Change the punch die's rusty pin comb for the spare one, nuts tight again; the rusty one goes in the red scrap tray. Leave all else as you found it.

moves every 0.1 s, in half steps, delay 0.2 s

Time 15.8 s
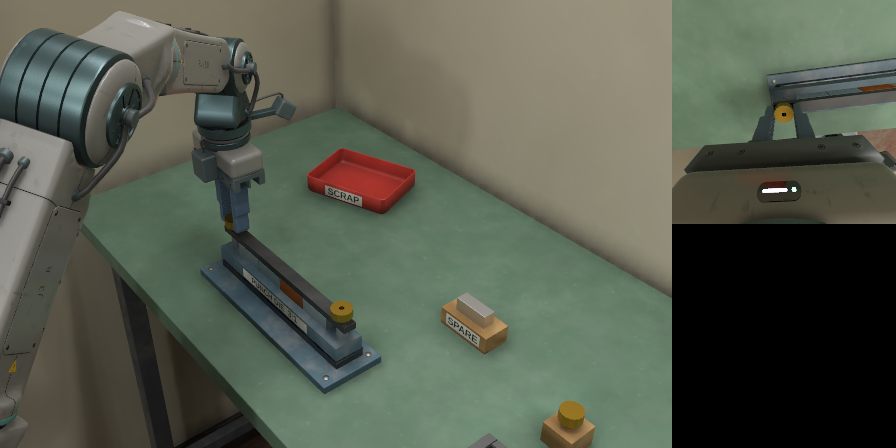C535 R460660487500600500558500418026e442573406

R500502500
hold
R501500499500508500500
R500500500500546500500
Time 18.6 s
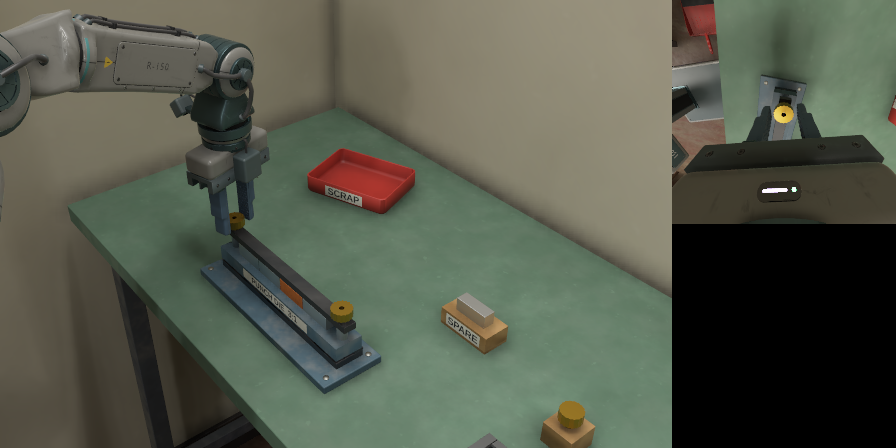C535 R460661487500600500582500558036e412576419

R497498500500606500500
R501500501500568500500
hold
hold
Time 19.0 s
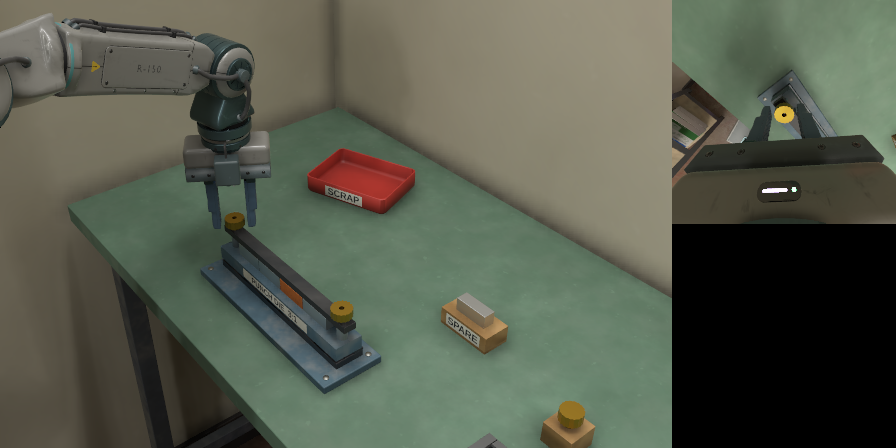C535 R460661487500600500600500494036e407579421

hold
R500500497500500500486
hold
hold
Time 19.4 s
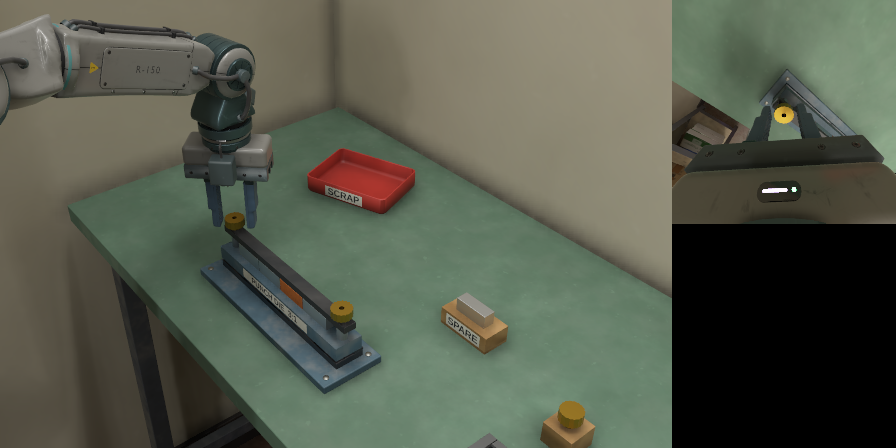C535 R460661487500600500599500489035e407579421

hold
R500500500500492500494
R500500500500454500500
R501500499500412500500
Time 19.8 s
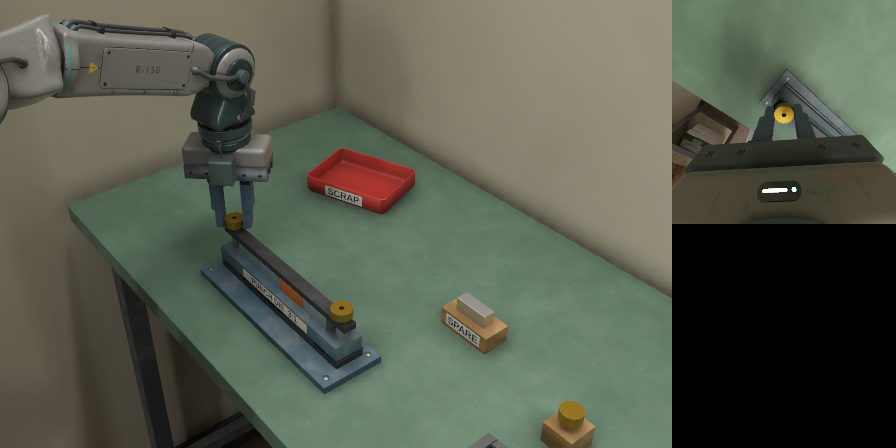C535 R460661487500600500600500494027e407579421

R501500499500390500500e521488488
R501500499500386500500
R501500499500386500500
R501500499501384501500
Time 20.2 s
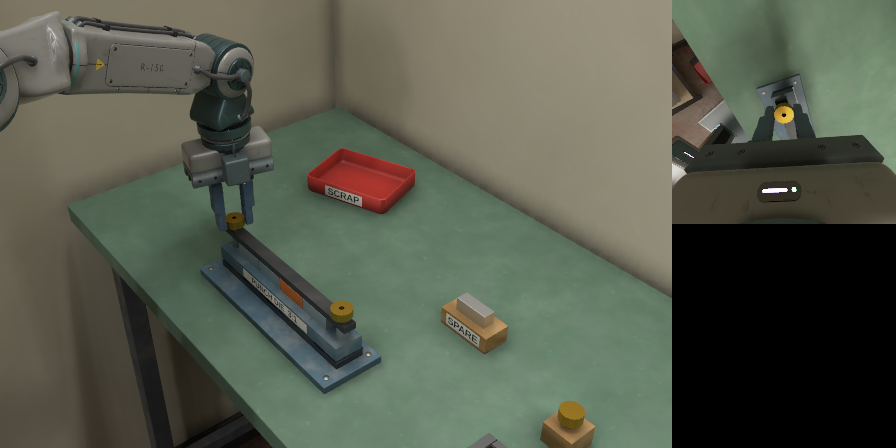C535 R460661487500600500581500559027e411576419

R501500499500384503500
R501502499499386501500
R501502499500386500500
R501502499500386500500
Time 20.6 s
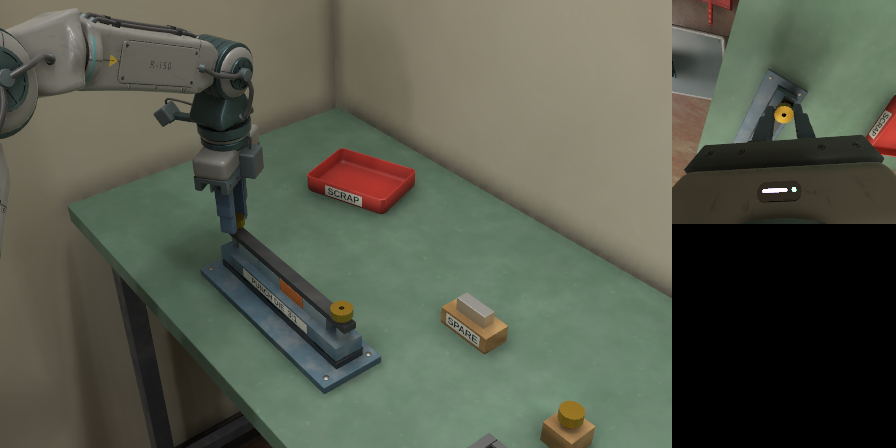C535 R460660487500600500500500600027e417574415

R501502499499386501500
R501502499499386501500
R501502499499384501500e520498492
R501502499500384500500
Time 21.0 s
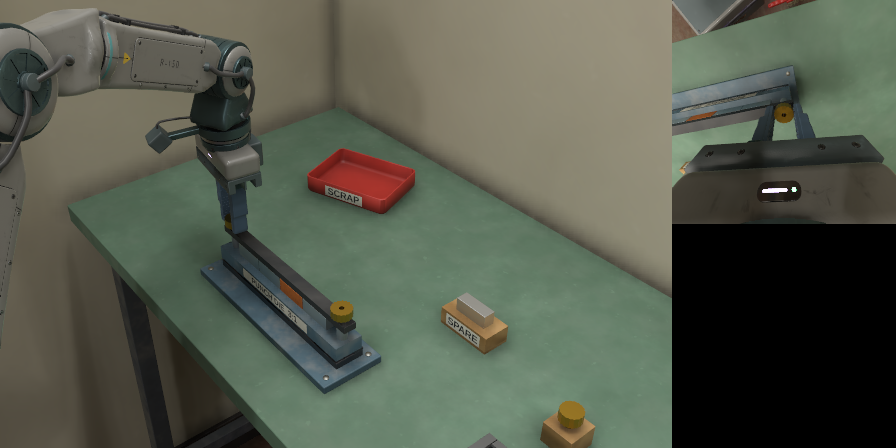C535 R460660487500600500434500575027e423573413

R500502500500386500500
R500502500499386501500
R500502500499386501500
R500502500500386503500
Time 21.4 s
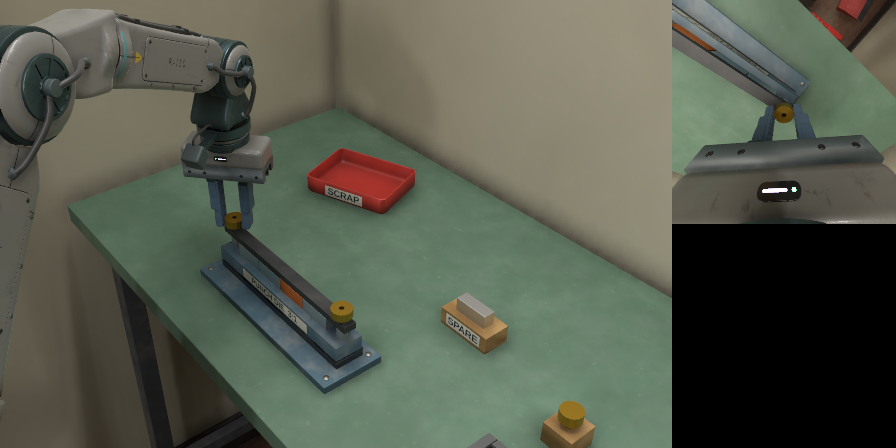C535 R460660487500600500400500501027e428572411

R500502500500386503500
R500502500500384503500
R499502499500384503500
R499502499499386501500
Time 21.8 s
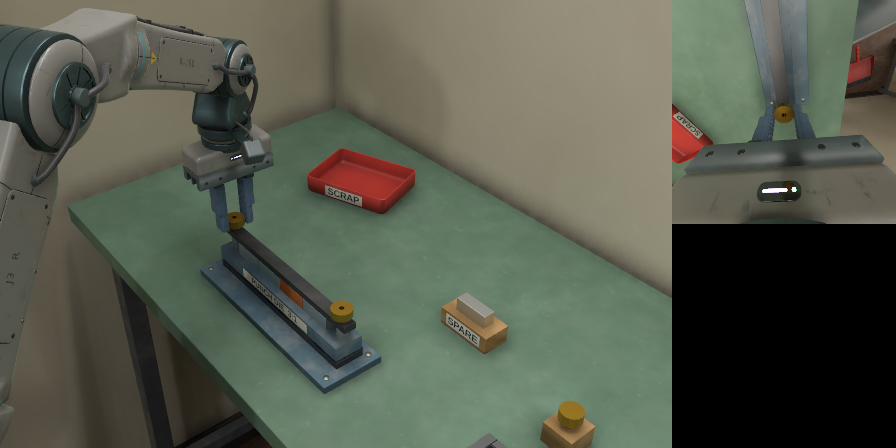C535 R460660487500600500432500426027e433572409

R499502499499386501500
R499502499500386503500
R499502499500384503500e521502493
R499502499499392501500
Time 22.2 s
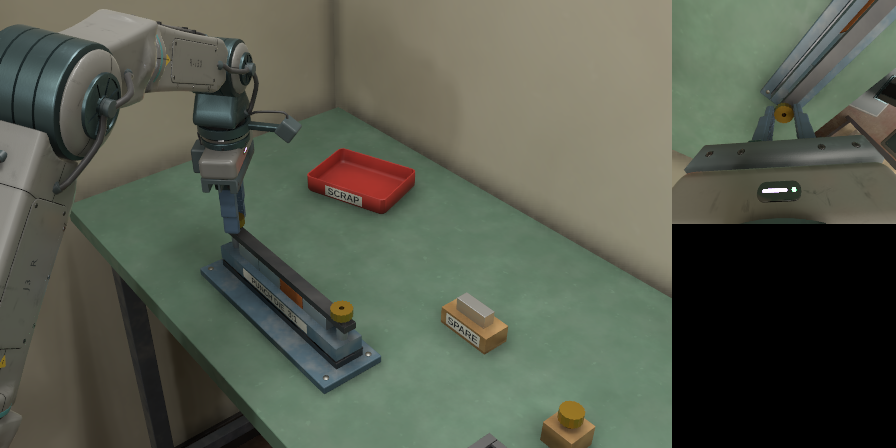C535 R460660487500600500509500400027e439573407

R499502499500432500500
R500502497500474500500
hold
hold
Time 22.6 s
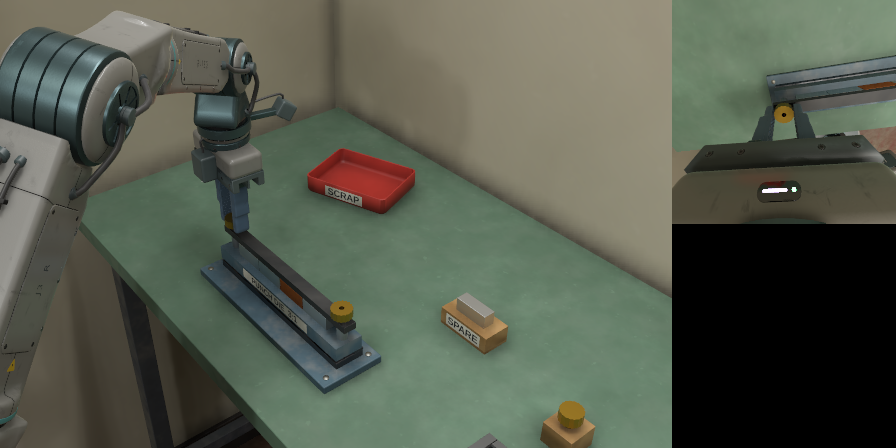C535 R460660487501600501557500418027e442573406

R499502499499502501510
R499502499499502501509
hold
hold
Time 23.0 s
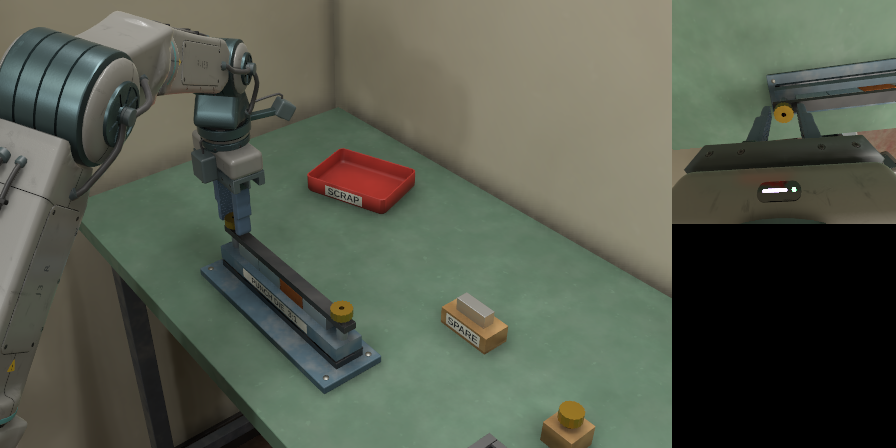C535 R460660487500600500557500418036e442573406

R500500500500508500500
R500500500500546500500
R500500500500588500500
R500500500500610497500
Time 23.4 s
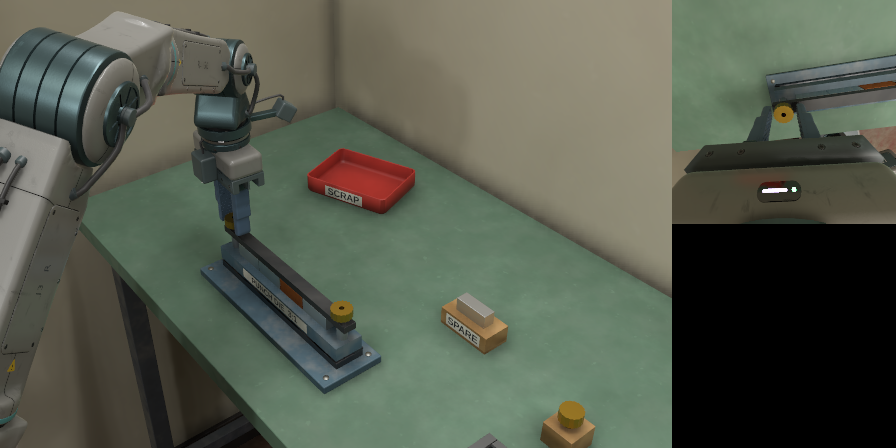C535 R460661487500600500546500411036e441573406

R500500500500614497500
R499498499500616500500
R501498499500616500500
R501500499499614499500
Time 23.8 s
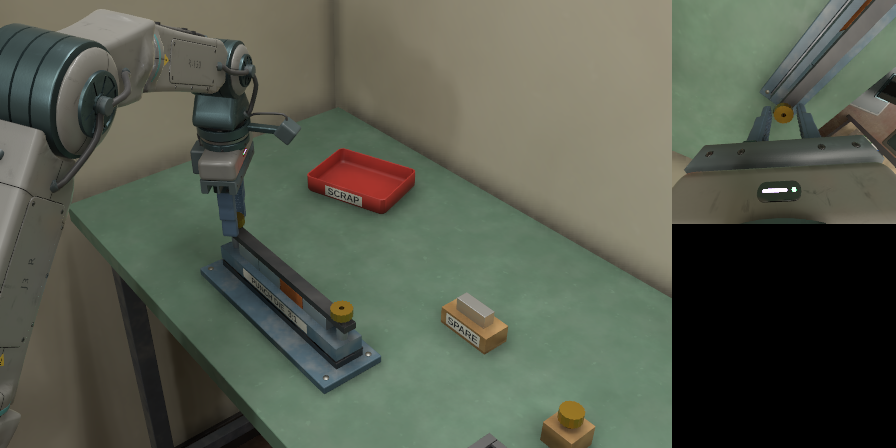C535 R460661487500600500466500406036e436572408

R500500500499614499500
R500500500501614499500
R500500500501614499500
R500500500500614500500
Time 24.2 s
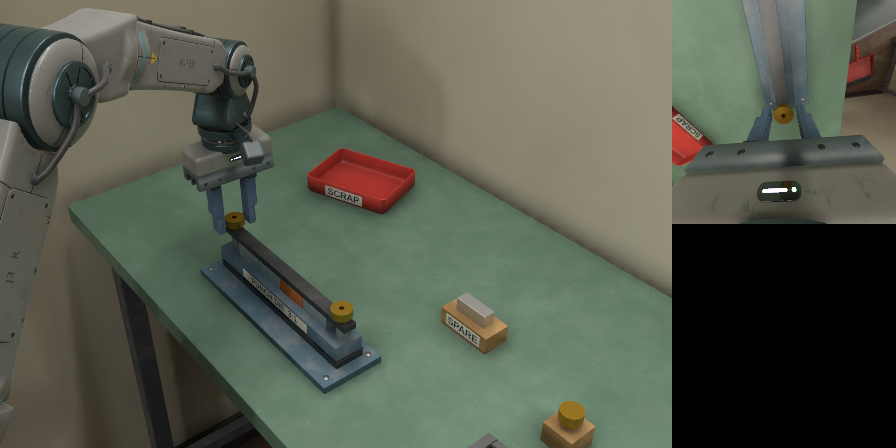C535 R460661487500600500404500471036e431572410

R499500501499614499500
R500500500499616499500
R500498500500616500500e469504514
R501500499500614500500
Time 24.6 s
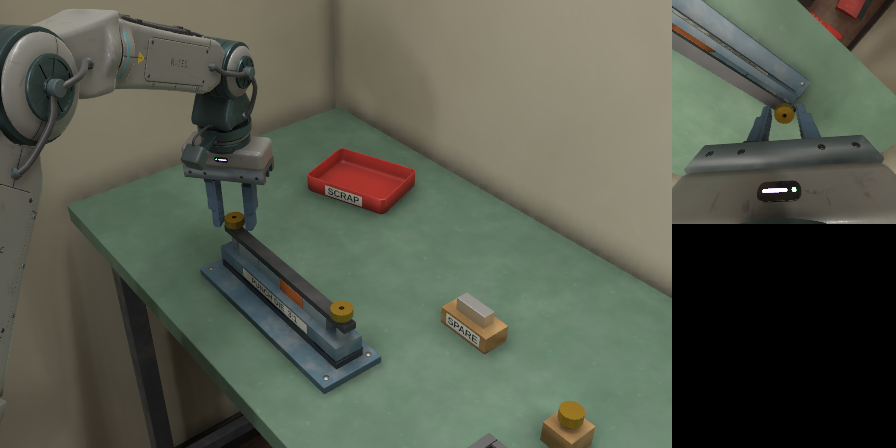C535 R460661487500600500410500543036e426572412

R500500500500614500500
R500500500499614499500
R500500500500614497500
R499500501501614499500
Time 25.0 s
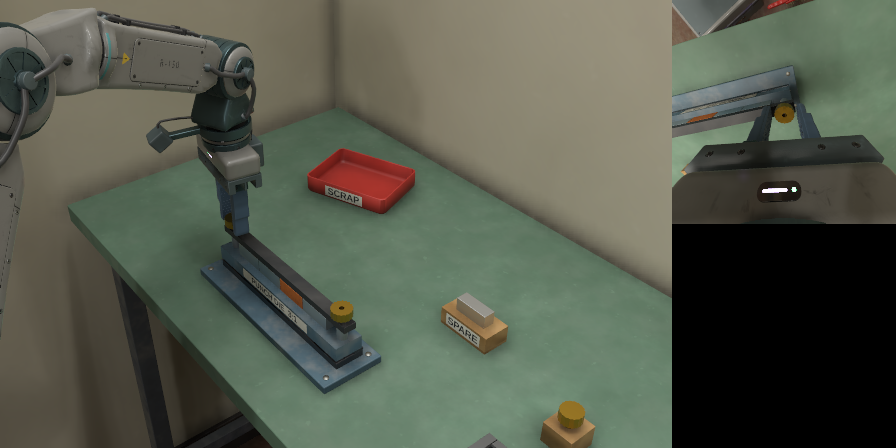C535 R460661487500600500481500598036e420573415

R500500500501614499500
R503500500500614500500
R500500500500614500500
R500498500500616500500
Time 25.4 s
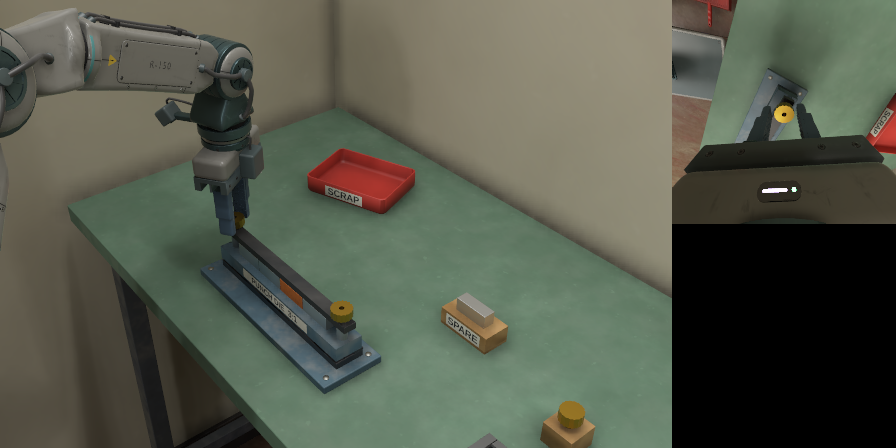C535 R460661487500600500551500586036e414575417

R500500500499616499500
R500500500499614499500
R500500500500606500500e470518515
R500500500501568499500
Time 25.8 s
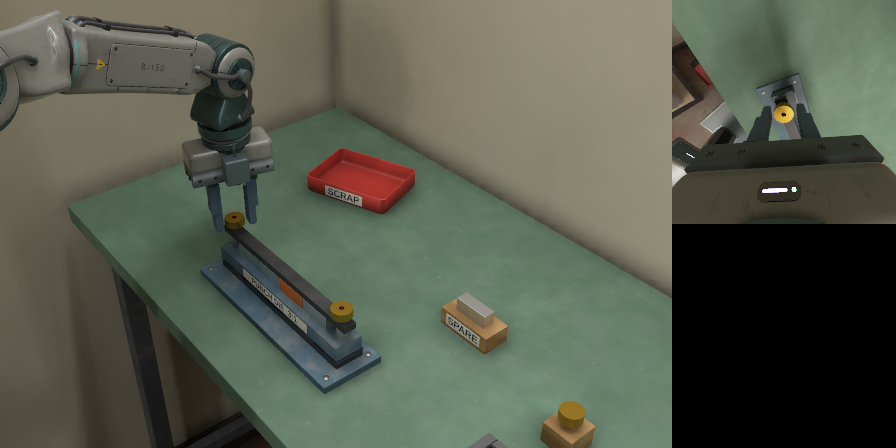C535 R460660487500600500600500509036e409578420

hold
R500500500500504500500
hold
hold
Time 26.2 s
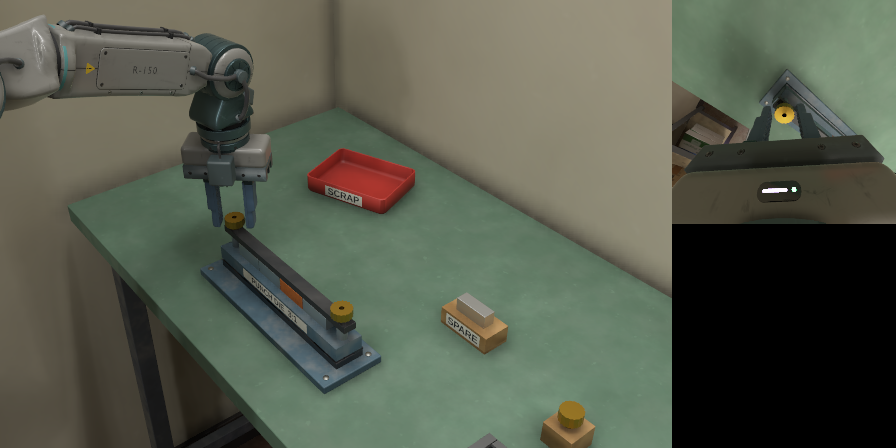C535 R460661487500600500599500488036e406579421

R500500500500498500486
hold
R500498500500500500500
hold
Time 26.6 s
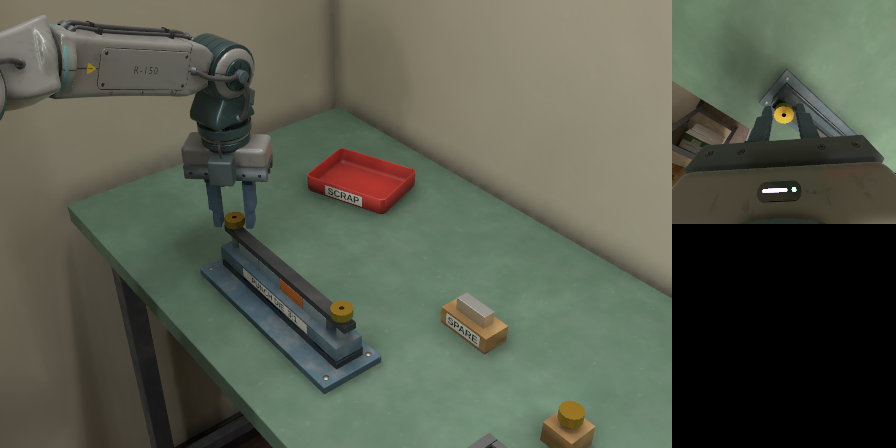C535 R460661487500600500599500489027e406579422

R500498500500492500500
R501498499500454500493
R501500499500412500504
R501500499500390500500
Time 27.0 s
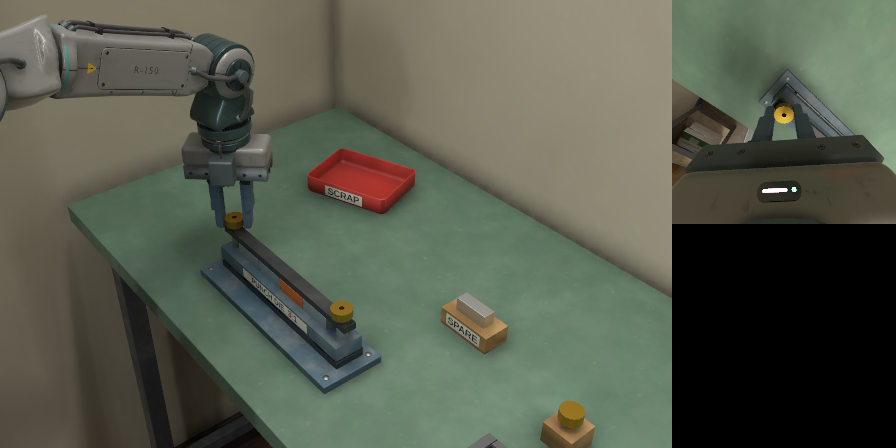C535 R460661487500600500600500502027e407579421

R501500499499386501500
R501500499499386501500
R501500499500386503500
R501500499500386503500
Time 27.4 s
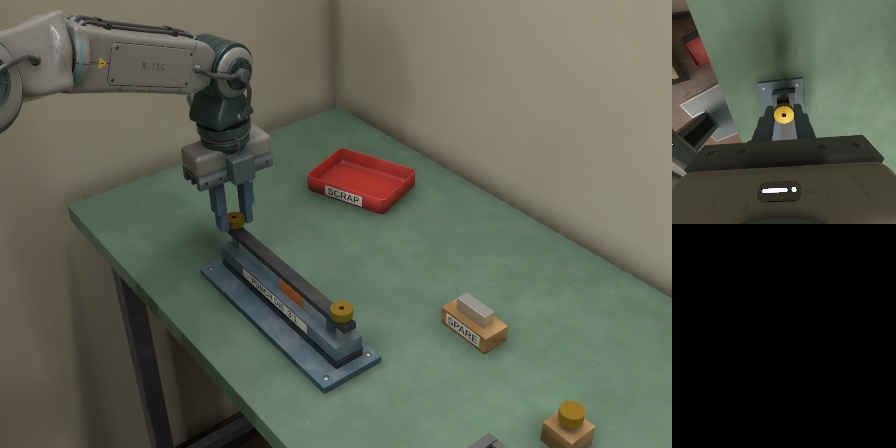C535 R460661487501600500567500574027e413576418

R501500499499384501500
R501500499500384500500
R501500499499386501500
R501500499499386501500e520496492
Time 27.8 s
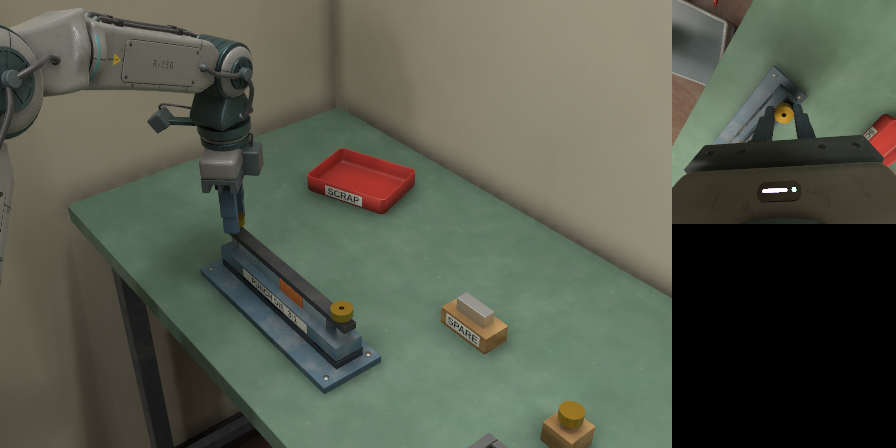C535 R460660487500600500479500598027e419573415

R501500499499386501500
R501500499500386500500
R500500500500386500500
R500500500499384501500
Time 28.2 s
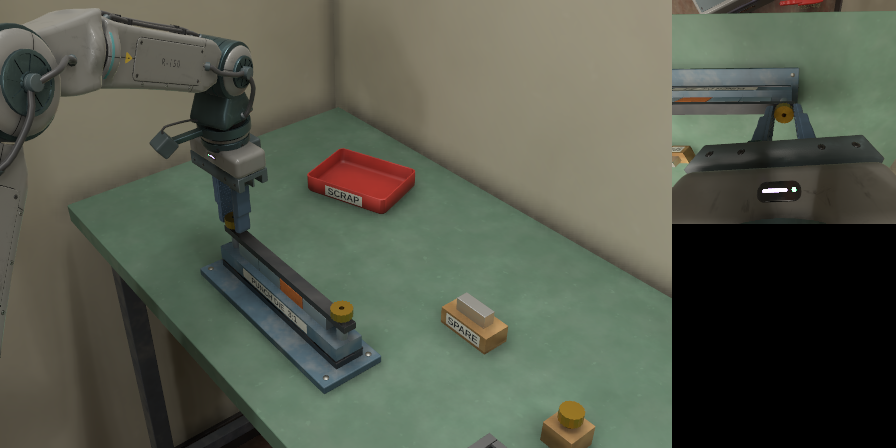C535 R460660487500600500414500551027e424572413

R500502500500384503500
R500502500500386503500
R500502500500386503500
R500502500499386501500
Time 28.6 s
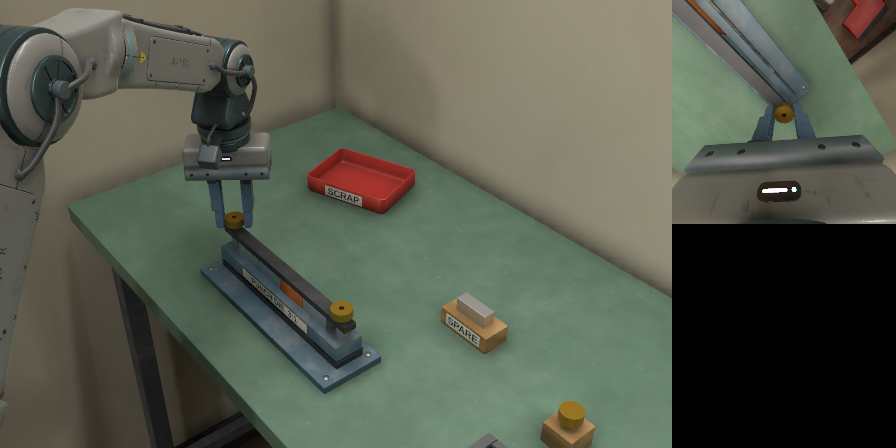C535 R460660487500600500405500470027e429572410

R500502500500386500500
R499502499500384503500
R499502499500384503500
R499502499500386503500e520502492
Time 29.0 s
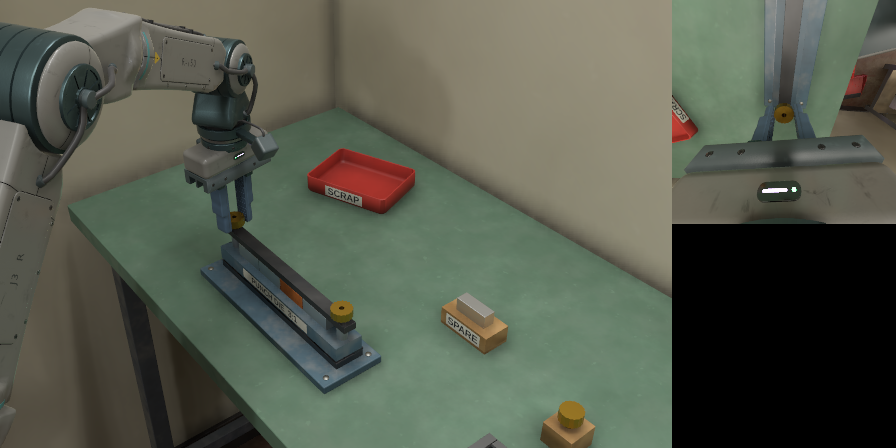C535 R460660487500600500449500414027e435572408

R499502499499386501500
R499502499499386501500
R499502499499392501500
R499502499499432501500
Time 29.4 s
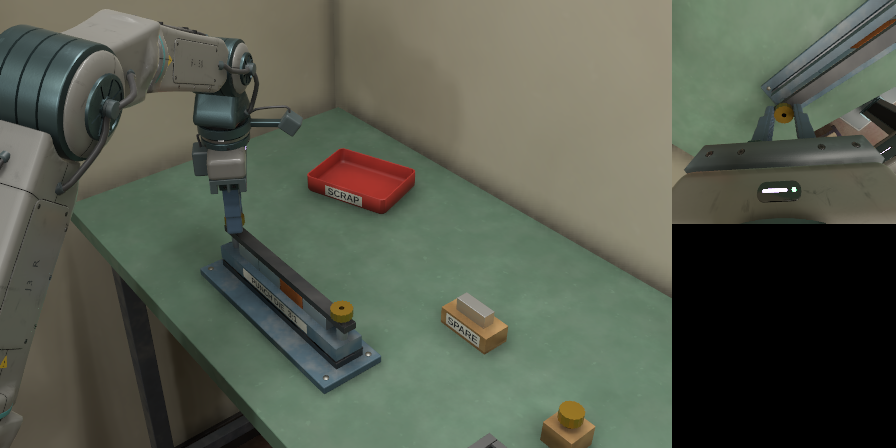C535 R460660487500600500539500408027e440573407

R500502497499474501500
hold
hold
R500500500500500500500
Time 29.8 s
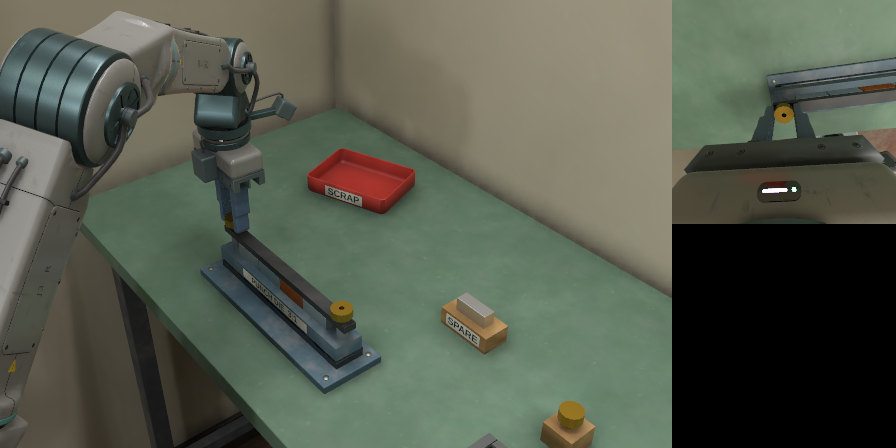C535 R460660487500600500558500418027e442573406

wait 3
R500500500500500500510
R500500500500500500509
R500500500500504500500
R499500499500540500500
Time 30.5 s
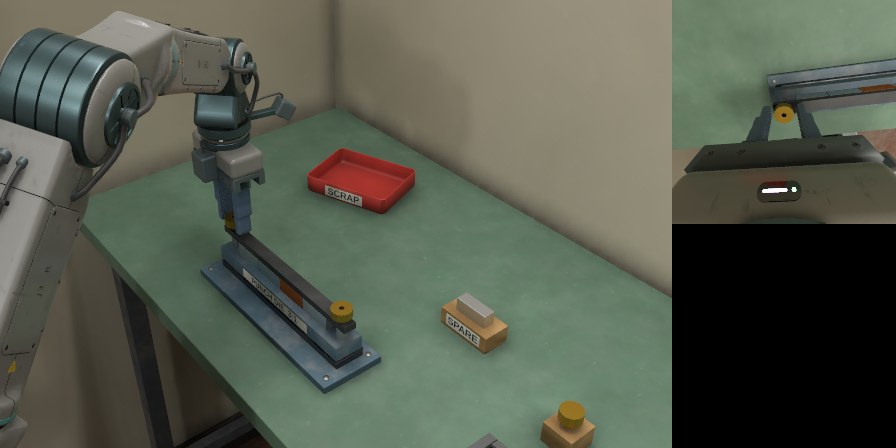C535 R460660487500600500558500418036e442573406

R499500499500582500500
R499500499500608500500
R501500499500614500500
R500500500499614499500
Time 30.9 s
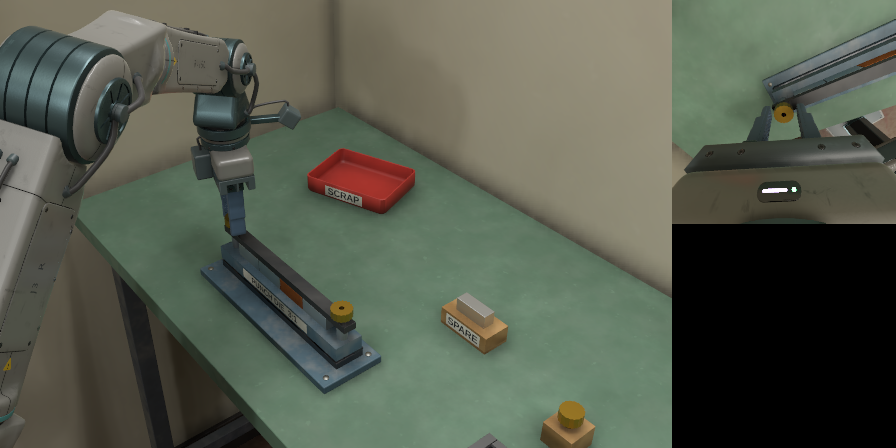C535 R460660487500600500501500400036e439572407

R500500500499614499500
R500500500499616499500
R500498500501616499500
R500498500501614499500
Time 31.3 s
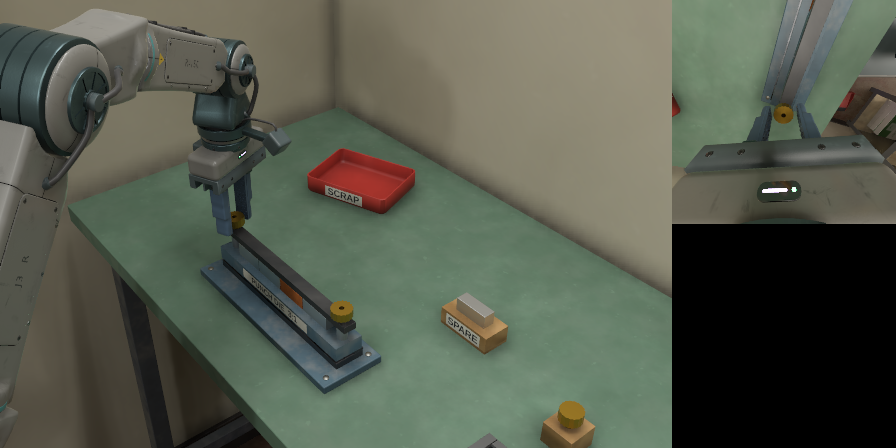C535 R460660487500600500427500432036e434572409

R500500500500614500500
R500500500499614499500
R500500500499614499500
R500500500500614500500
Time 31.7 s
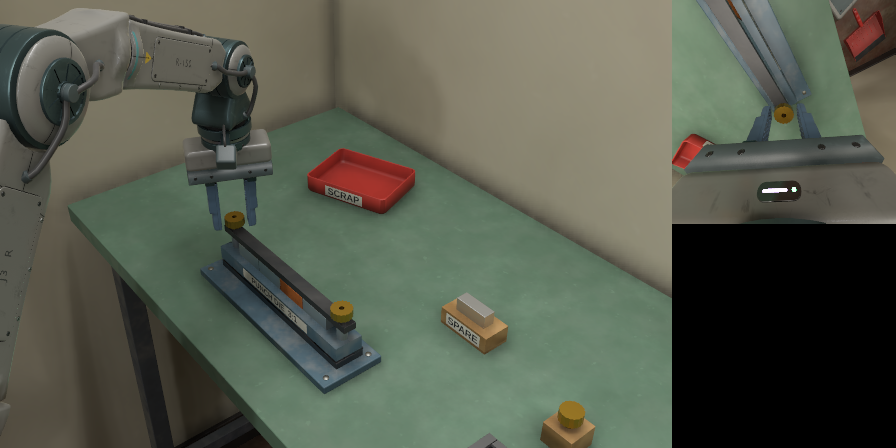C535 R460660487500600500400500509036e429572411

R501500499500616500500
R500500500499616499500e469504514
R500500500500614497500
R500500500501614499500
